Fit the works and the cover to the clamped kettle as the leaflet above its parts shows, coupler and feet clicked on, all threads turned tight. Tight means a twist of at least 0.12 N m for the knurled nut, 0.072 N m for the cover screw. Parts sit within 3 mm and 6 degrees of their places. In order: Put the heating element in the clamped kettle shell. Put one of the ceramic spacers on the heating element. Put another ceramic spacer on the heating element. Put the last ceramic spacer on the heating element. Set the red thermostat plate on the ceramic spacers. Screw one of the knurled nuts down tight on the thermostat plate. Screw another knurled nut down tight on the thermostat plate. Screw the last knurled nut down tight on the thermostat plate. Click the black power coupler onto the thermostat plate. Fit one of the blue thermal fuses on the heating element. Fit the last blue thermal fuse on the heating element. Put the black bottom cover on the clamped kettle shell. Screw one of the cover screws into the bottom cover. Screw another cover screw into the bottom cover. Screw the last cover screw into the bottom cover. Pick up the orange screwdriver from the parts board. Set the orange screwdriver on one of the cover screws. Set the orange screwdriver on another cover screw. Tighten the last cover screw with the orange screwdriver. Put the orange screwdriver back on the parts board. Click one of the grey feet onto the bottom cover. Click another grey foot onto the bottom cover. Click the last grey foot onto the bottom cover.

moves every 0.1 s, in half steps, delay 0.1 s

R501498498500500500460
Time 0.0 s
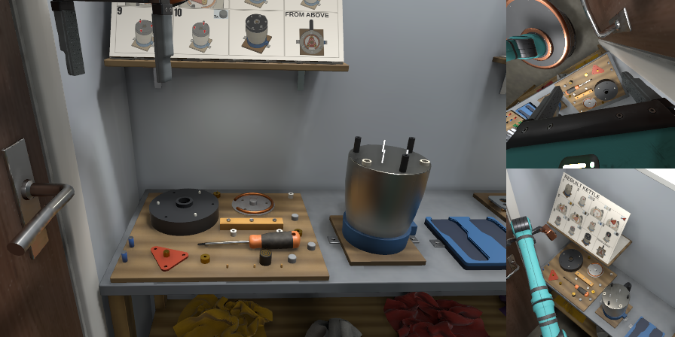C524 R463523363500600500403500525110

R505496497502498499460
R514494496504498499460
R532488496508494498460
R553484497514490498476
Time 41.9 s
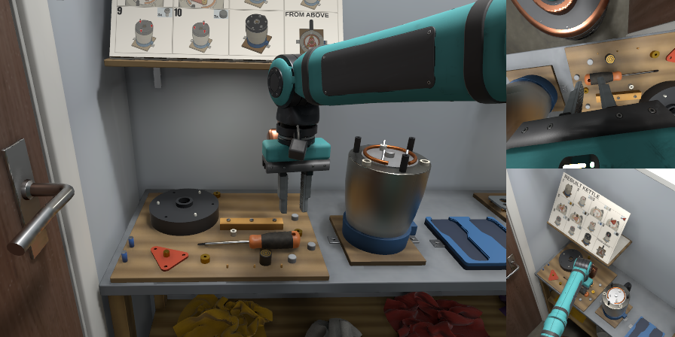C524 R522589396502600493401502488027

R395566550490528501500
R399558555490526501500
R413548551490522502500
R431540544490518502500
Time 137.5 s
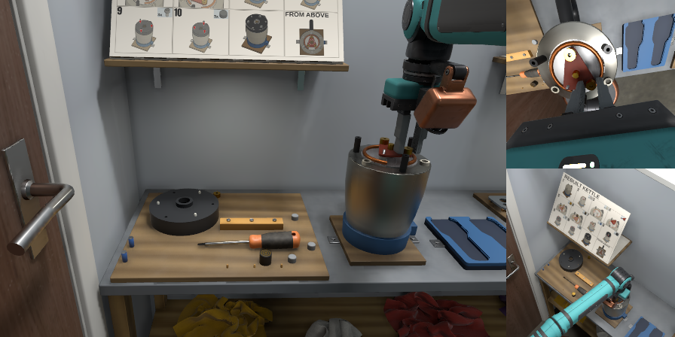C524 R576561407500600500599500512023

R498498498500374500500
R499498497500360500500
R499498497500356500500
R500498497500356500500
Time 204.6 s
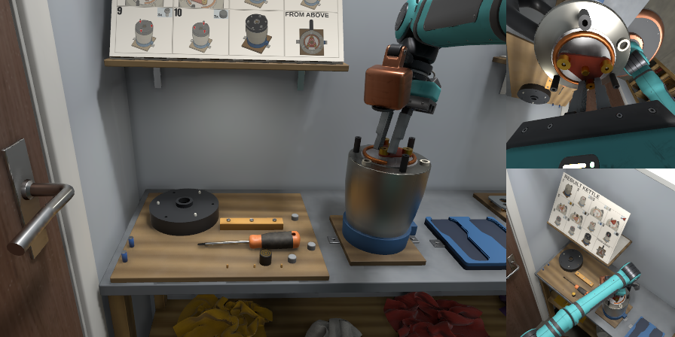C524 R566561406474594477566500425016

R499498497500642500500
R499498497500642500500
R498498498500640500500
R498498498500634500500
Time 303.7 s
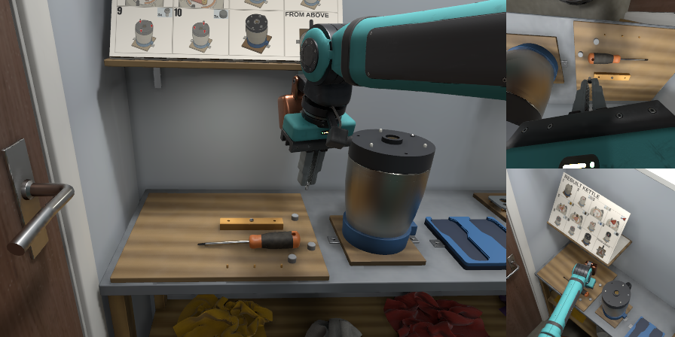C524 R531573398492598519407500464007

R592416479497452497500
R594418483497452496500
R598422489498452496500
R599430494497452498500
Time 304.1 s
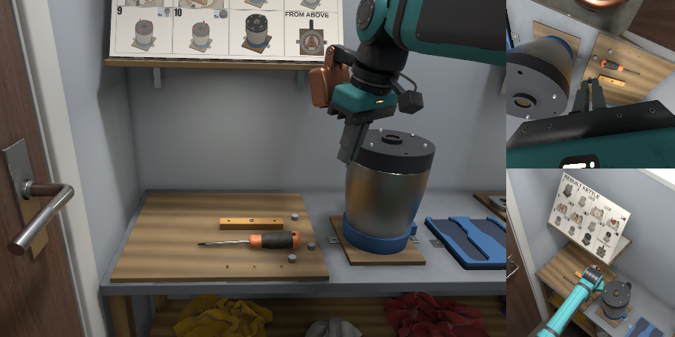C524 R547559394488598516420500439007

R597448505497456497500
R592466513497460497500
R583486519499468496500
R567500518499474496500
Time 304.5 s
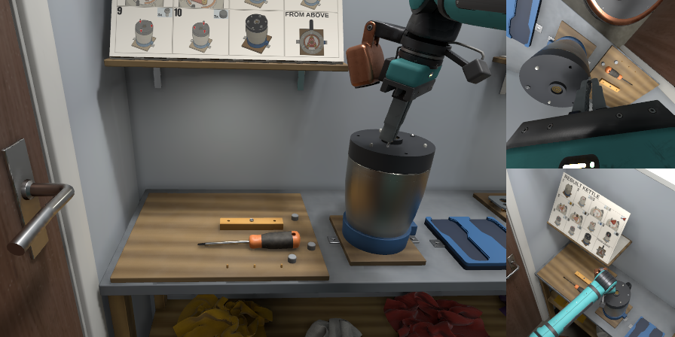C524 R563551395485598511438500421007

R544512515499484498500
R522518507499492498500
hold
R502508499
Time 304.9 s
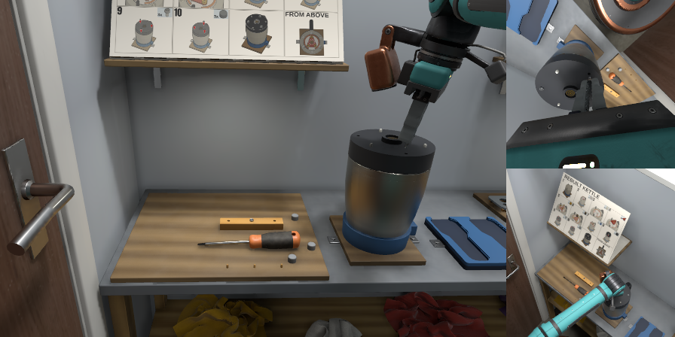C524 R570553397485598509446500416007

hold
hold
hold
R499502498
R501506497
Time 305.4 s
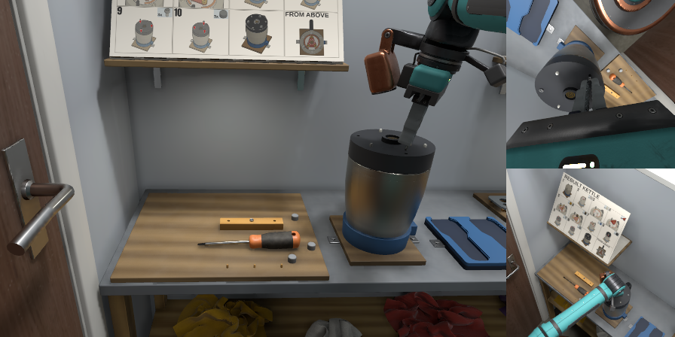C524 R570553397485599509446500416007

R501510497
R502512499
R500514500
R499516498
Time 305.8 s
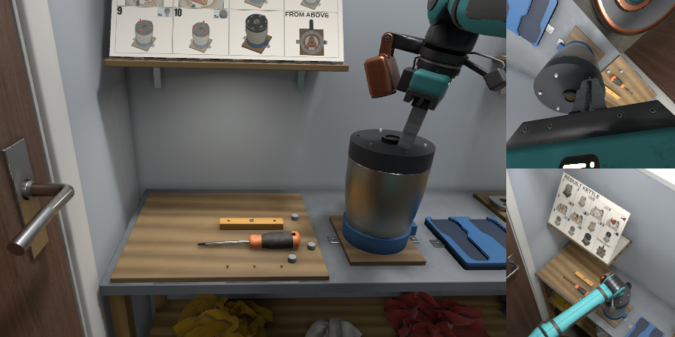C524 R570555397485599509446500416007

R499512498
hold
hold
R497506499
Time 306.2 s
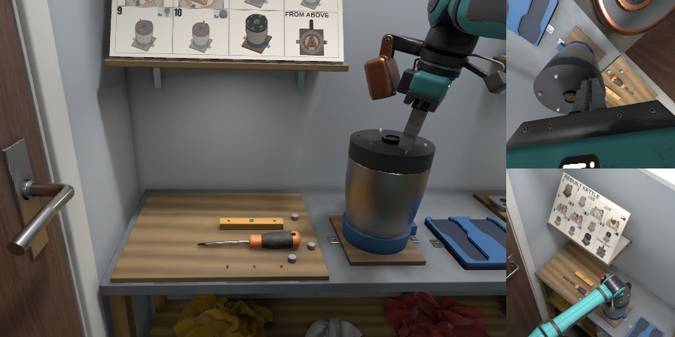C524 R571556397486599509446500416007

R500490500
R499484498
R499478498
R499476498
hold
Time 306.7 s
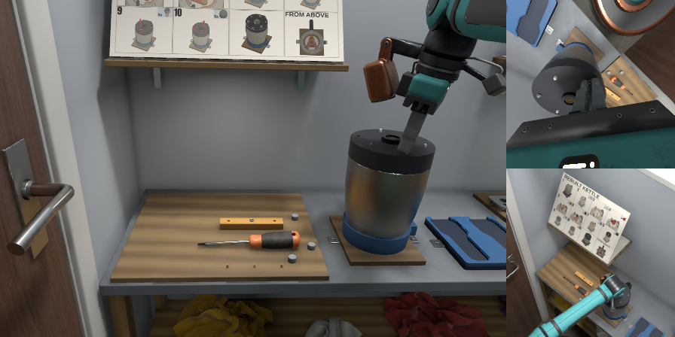C524 R571557397486599509446499416007

hold
hold
R499502498
R499506498
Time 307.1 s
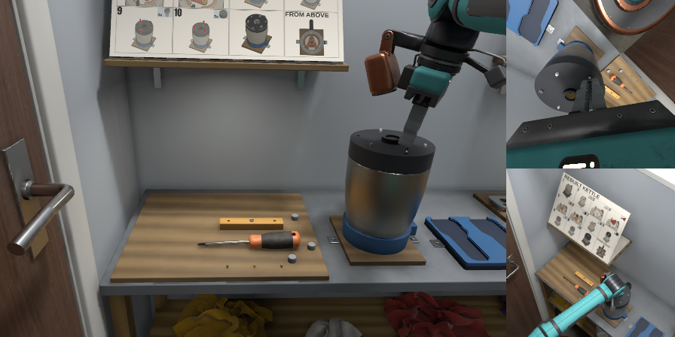C524 R570554397485599509446500416007

R499508498
R499508498
R500506500
hold
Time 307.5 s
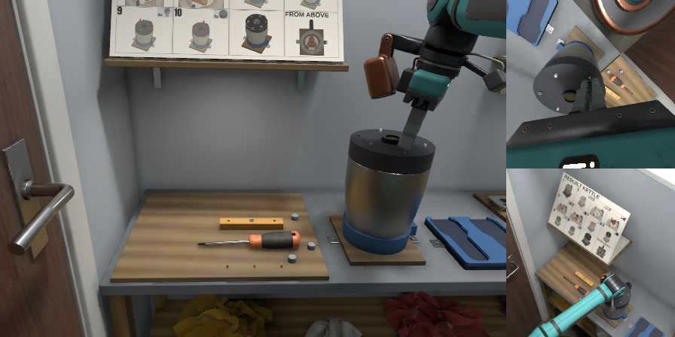C524 R570555397486599509446500416007

hold
R499498498
hold
R498498497
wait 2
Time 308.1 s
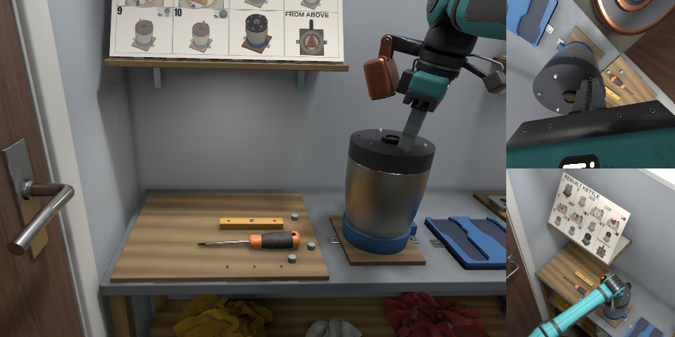C524 R570556397486599509446500416007

R501498497
hold
R502498499
hold
R500498500
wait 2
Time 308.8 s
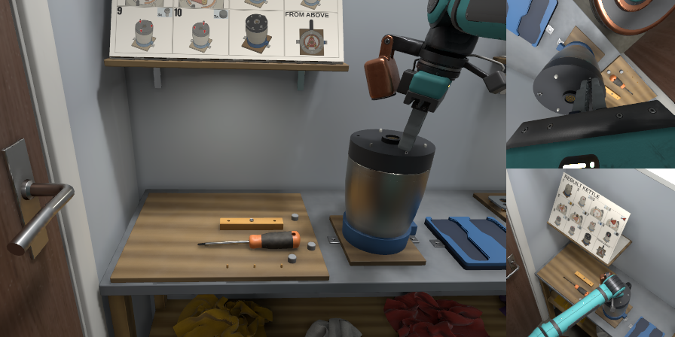C524 R571556397485599509446500416007

R499498498
hold
R498496497
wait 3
R500500500
R500504500
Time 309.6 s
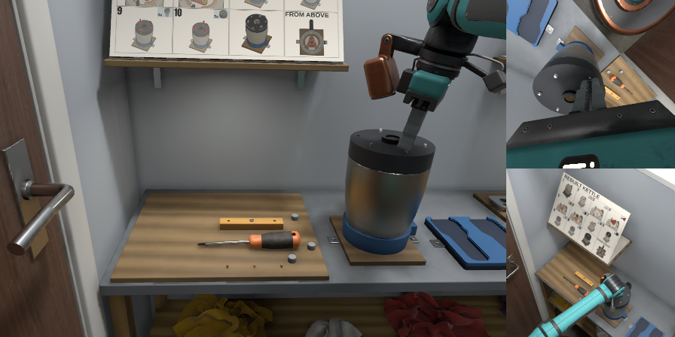C524 R570555397486599509446500416007

R499508498
R499508498
hold
R499500498
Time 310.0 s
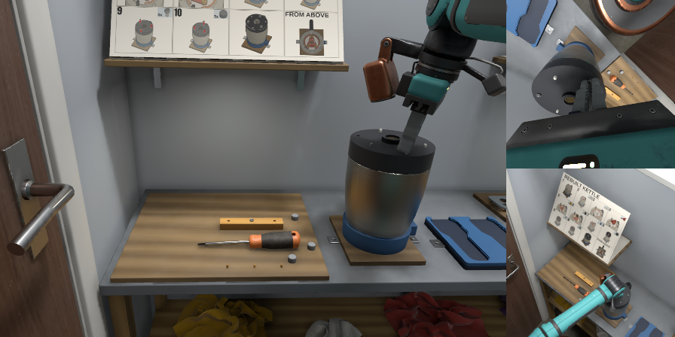C524 R570557397486599509446500416007

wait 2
R500500500500540500500
R503500501500582500500
R503500501500616500500
R503500500501626501500
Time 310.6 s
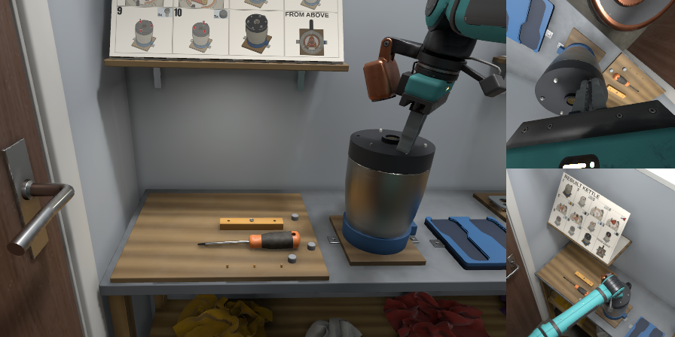C524 R571557397487599511432500427007

R503500500502626501500
R503500499502626501500
R503500497500626500500
R502500496500626500500
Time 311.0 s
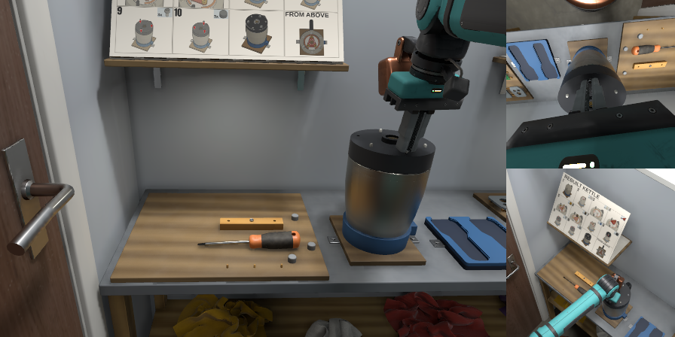C524 R571557398498598517401500490007

R502500496500626500500
R503500495500628500500
R502500495500628500500
R501500494500632500500
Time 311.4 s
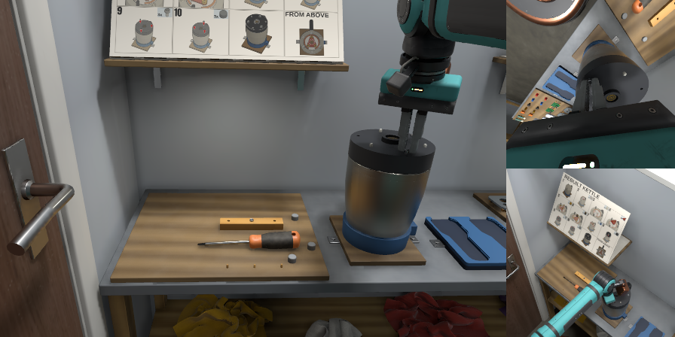C524 R572557397510598514419500559007

R500500494500634500500
R499500494500638500500
R498500493500640500500
R497500493500644500500
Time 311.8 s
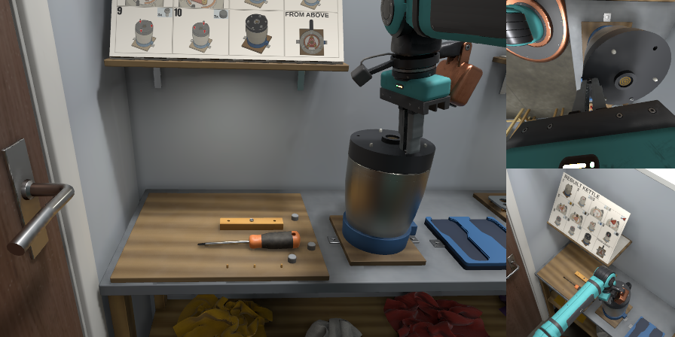C524 R573557397517598503482500598007

R496500494500644500500
R495500495500644500500
R494500496500644500500
R493500498500624500500
